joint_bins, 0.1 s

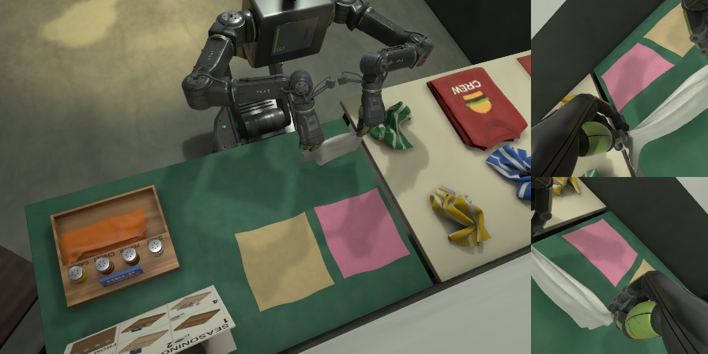R joints 101 40 -80 108 71 -86 61, 504 -122 157, -2 -1 -100, 99 12 -2, 0, tips 17 49 121, 24 56 126, 5 38 120, -10 43 56, -22 41 51. L joints 93 30 -71 106 64 -94 63, 503 72 156, -1 0 -100, -99 13 1, 0, tips 18 -50 124, 24 -62 126, 5 -41 122, -10 -43 56, -22 -42 51. Torso joints 278. Base. Camera 998 -607 1216, -37 26 -89, 38 92 11

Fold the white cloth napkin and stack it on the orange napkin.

128 128 128 128 128 128 128 0 128 128 128 128 128 128 128 128 128 128 128 128 128 128 128 128 128 128 128 128 128 128 2 128 128 128 128 128 128 128 128 128 128 128 128 128 128 128 128 127 122 128
